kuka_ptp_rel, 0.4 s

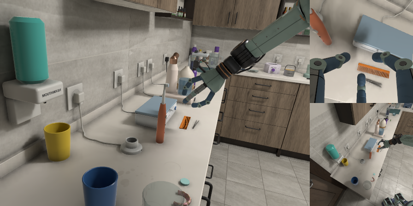R joints 7 35 80 55 42 9, 673 56 977, 45 49 -75, 63 -77 -12, 49, tips 0 -33 147, 28 16 146, -28 16 146. Torso joints 246. Camera 3 549 1240, 84 -44 -33, -44 -90 7

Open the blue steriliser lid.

PTP_REL {A1 3.58, A2 11.29, A3 -15.13, A4 3.28, A5 5.31, A6 13.65}
GRIP(49.4)
